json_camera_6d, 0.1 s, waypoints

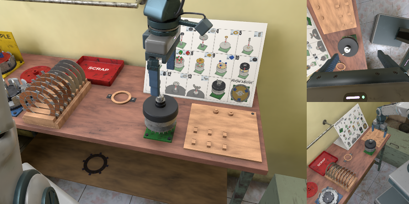R 25 -62 582, 2 76 65, -35 61 -71, 110. Camera 578, -2 -77 -64
{"arm": {"position": [0.025, -0.062, 0.582], "rotation": [0.937, 0.212, -0.279, -0.350, 0.613, -0.708], "gripper": 0.110}}

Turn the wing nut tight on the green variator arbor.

{"done": true}
